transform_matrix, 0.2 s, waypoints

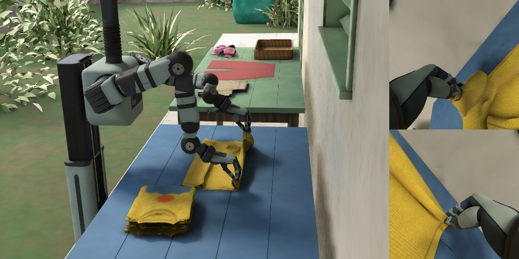R 528 -169 851, 39 0 -92, 92 1 39, 0, tips 13 30 105, 19 42 106, 4 43 107, -11 38 102. L 539 166 911, 31 0 -95, -95 4 -31, 0, tips 12 -35 105, 19 -42 105, 4 -40 105, -11 -38 102. Base. Camera 690 -1842 1640, -17 93 -34, 99 17 -4
right matrix: -0.007 0.922 0.388 0.528 1.000 0.006 0.003 -0.169 0.000 0.388 -0.922 0.851; gripper: 0.000; thumb: 0.013 0.030 0.105; index: 0.019 0.042 0.106; middle: 0.004 0.043 0.107; ring: -0.011 0.038 0.102
left matrix: -0.041 -0.949 0.314 0.539 -0.999 0.043 -0.001 0.166 -0.012 -0.313 -0.950 0.911; gripper: 0.000; thumb: 0.012 -0.035 0.105; index: 0.019 -0.042 0.105; middle: 0.004 -0.040 0.105; ring: -0.011 -0.038 0.102
base: 0.000 0.000 0.000

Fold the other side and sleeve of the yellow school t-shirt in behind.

right matrix: -0.008 0.890 0.455 0.520 1.000 0.004 0.010 -0.170 0.007 0.455 -0.890 0.849; thumb: 0.017 0.065 0.087; index: 0.015 0.021 0.095; middle: 0.004 0.029 0.100
left matrix: 0.050 -0.930 0.365 0.520 -0.999 -0.054 0.000 0.163 0.020 -0.364 -0.931 0.911; thumb: 0.018 -0.067 0.086; index: 0.015 -0.021 0.095; middle: 0.004 -0.029 0.099
